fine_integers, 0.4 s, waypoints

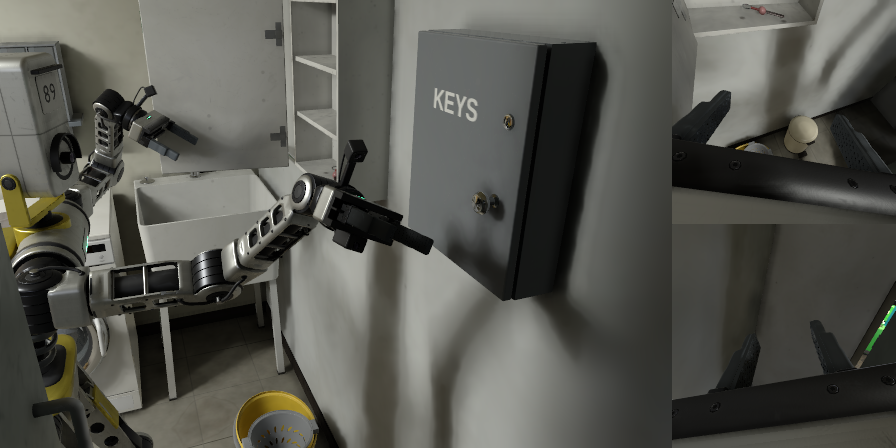R 528 -625 1396, 21 -98 5, -87 -16 47, 56. L 351 235 1309, 77 -40 -50, -50 -87 -7, 110. Camera 244 -1148 1667, 32 86 -39, 94 -35 0
52843,-62492,139609,14576,-6783,10202,5609,35120,23537,130916,24560,-7074,14530,11000

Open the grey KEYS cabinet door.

62939,-63790,140372,12024,-2713,12447,5609,35129,23531,130916,24566,-7075,14525,11000
